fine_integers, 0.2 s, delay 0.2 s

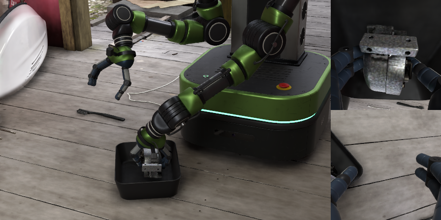R 381 -392 263, 49 -29 -82, -10 -95 28, 88, tips 0 -53 145, 12 52 147, -12 52 146. L 427 -211 49, -28 -17 -94, 48 -88 2, 57, tips 0 36 144, 12 -36 147, -12 -38 147. Camera 1766 519 939, -81 -41 -42, -44 90 -3
38059,-39161,26279,27393,-333,7460,8791,0,-5263,14525,1151,5243,14689,-1152,5233,14644,42698,-21056,4947,29097,7333,-4896,5654,0,3639,14409,1151,-3619,14674,-1152,-3831,14670

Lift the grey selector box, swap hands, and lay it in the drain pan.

37578,-40182,26294,27347,-691,7379,8781,0,-5295,14487,1152,5215,14693,-1151,5258,14670,42725,-21058,3911,29075,7333,-4880,4179,0,1439,14009,1152,-1219,14074,-1151,-1830,14270
